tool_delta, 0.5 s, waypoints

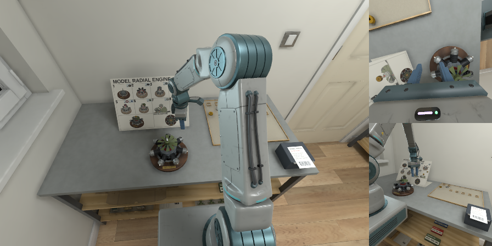R -7 606 547, 7 100 0, -7 0 -100, 45. Base. Head -5 48. Camera 767, 0 74 67, 100 0 0

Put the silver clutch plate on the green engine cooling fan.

R614348561507510437503 B500500500
